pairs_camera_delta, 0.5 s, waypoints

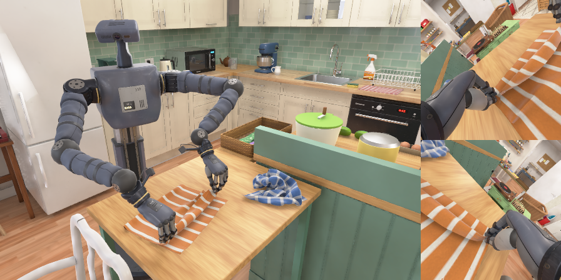R -135 301 898, 13 91 39, 91 5 -42, 0, tips 15 40 125, 21 51 126, 5 50 125, -12 47 122, -28 49 109. L 18 197 1134, 4 96 29, -64 -20 74, 0, tips 14 -41 125, 21 -52 126, 5 -52 127, -12 -47 121, -28 -49 109. Base. Camera 679, -2 -92 -40

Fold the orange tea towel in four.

R: position x=+25 y=+23 z=-6 rotation rx=+1.5 ry=+0.3 rz=+3.3 thumb thumb_x=+4 thumb_y=+31 thumb_z=-14 index index_x=-2 index_y=-18 index_z=-8 middle middle_x=+0 middle_y=-8 middle_z=-4 ring ring_x=+0 ring_y=+0 ring_z=+0 little little_x=+0 little_y=+0 little_z=+0 | L: position x=+27 y=+23 z=-6 rotation rx=+2.2 ry=-0.9 rz=+2.1 thumb thumb_x=+4 thumb_y=-29 thumb_z=-14 index index_x=-3 index_y=+19 index_z=-8 middle middle_x=+0 middle_y=+10 middle_z=-6 ring ring_x=+0 ring_y=+0 ring_z=+0 little little_x=+0 little_y=+0 little_z=+0 | base forward=+0 left=+0 turn_left=+0.0
